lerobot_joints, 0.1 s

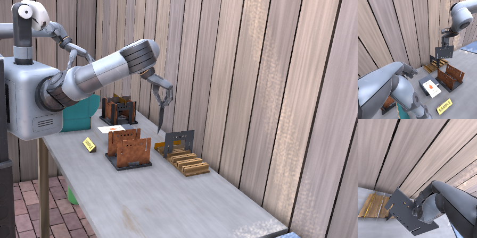R joints 131 87 -117 117 -103 84 -85, 512 -271 274, 7 -5 -100, 69 -72 8, 0, tips 17 39 123, 24 53 125, 6 51 124, -13 48 121. L joints -31 106 56 132 133 -53 21, 419 164 331, -21 -41 -89, -86 51 -4, 96, tips 17 13 122, 29 -106 123, 6 -107 125, -18 -107 121. Torso joints 658. Camera -645 -1295 751, 74 59 -33, 65 -75 10
{"right_j1.pos": 131.1, "right_j2.pos": 87.5, "right_j3.pos": -117.4, "right_j4.pos": 117.0, "right_j5.pos": -102.9, "right_j6.pos": 83.8, "right_j7.pos": -84.8, "right_grip.pos": 0, "right_thumb_x.pos": 16.6, "right_thumb_y.pos": 39.2, "right_thumb_z.pos": 122.6, "right_index_x.pos": 24.0, "right_index_y.pos": 53.1, "right_index_z.pos": 125.0, "right_middle_x.pos": 5.6, "right_middle_y.pos": 51.3, "right_middle_z.pos": 124.0, "right_ring_x.pos": -12.7, "right_ring_y.pos": 48.4, "right_ring_z.pos": 120.8, "left_j1.pos": -30.5, "left_j2.pos": 105.8, "left_j3.pos": 56.4, "left_j4.pos": 131.5, "left_j5.pos": 133.1, "left_j6.pos": -52.7, "left_j7.pos": 20.7, "left_grip.pos": 100, "left_thumb_x.pos": 16.9, "left_thumb_y.pos": 12.6, "left_thumb_z.pos": 122.0, "left_index_x.pos": 29.1, "left_index_y.pos": -106.0, "left_index_z.pos": 123.5, "left_middle_x.pos": 5.6, "left_middle_y.pos": -106.9, "left_middle_z.pos": 124.6, "left_ring_x.pos": -18.0, "left_ring_y.pos": -107.0, "left_ring_z.pos": 121.0, "t1.pos": 658.3}

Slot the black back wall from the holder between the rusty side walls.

{"right_j1.pos": 132.7, "right_j2.pos": 90.1, "right_j3.pos": -117.9, "right_j4.pos": 121.7, "right_j5.pos": -103.5, "right_j6.pos": 79.5, "right_j7.pos": -89.7, "right_grip.pos": 0, "right_thumb_x.pos": 21.6, "right_thumb_y.pos": 73.4, "right_thumb_z.pos": 104.4, "right_index_x.pos": 22.0, "right_index_y.pos": 28.3, "right_index_z.pos": 112.0, "right_middle_x.pos": 5.6, "right_middle_y.pos": 44.3, "right_middle_z.pos": 120.6, "right_ring_x.pos": -11.8, "right_ring_y.pos": 42.3, "right_ring_z.pos": 118.1, "left_j1.pos": -30.7, "left_j2.pos": 105.5, "left_j3.pos": 56.3, "left_j4.pos": 131.8, "left_j5.pos": 132.8, "left_j6.pos": -52.5, "left_j7.pos": 20.6, "left_grip.pos": 100, "left_thumb_x.pos": 16.8, "left_thumb_y.pos": 12.6, "left_thumb_z.pos": 122.0, "left_index_x.pos": 29.1, "left_index_y.pos": -105.9, "left_index_z.pos": 123.5, "left_middle_x.pos": 5.6, "left_middle_y.pos": -106.9, "left_middle_z.pos": 124.6, "left_ring_x.pos": -18.0, "left_ring_y.pos": -107.0, "left_ring_z.pos": 121.0, "t1.pos": 660.4}
